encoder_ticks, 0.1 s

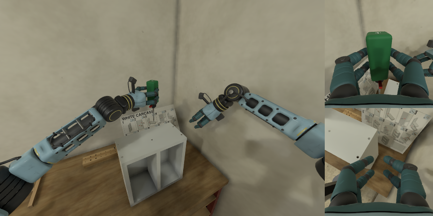R joints 95 41 -82 68 -72 69 -120, 652 -171 350, 34 51 -79, 83 -56 0, 20, tips 18 -18 131, 19 18 131, -19 18 131, -19 -19 131. L joints 74 34 -58 90 48 -27 114, 691 38 486, 79 -61 -3, -61 -79 -2, 35, tips 19 24 129, 19 -27 131, -19 -26 131, -19 25 131. Torso joints 791. Base. Head -1 27. Camera 148 -2 681, 89 -1 -45, -1 -100 0
3130,2514,1117,2822,1226,2828,679,20,18,-18,131,19,18,131,-19,18,131,-19,-19,131,2887,2435,1390,3073,2592,1746,3345,35,19,24,129,19,-27,131,-19,-26,131,-19,25,131,791,0,0,2048,2040,2350

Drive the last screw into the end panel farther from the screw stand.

3130,2515,1117,2824,1225,2828,680,19,18,-18,132,19,18,131,-19,18,131,-19,-18,131,2911,2550,1311,3043,2783,1858,3211,20,19,-16,105,17,30,84,-21,30,83,-21,-30,85,791,0,0,2048,2040,2350
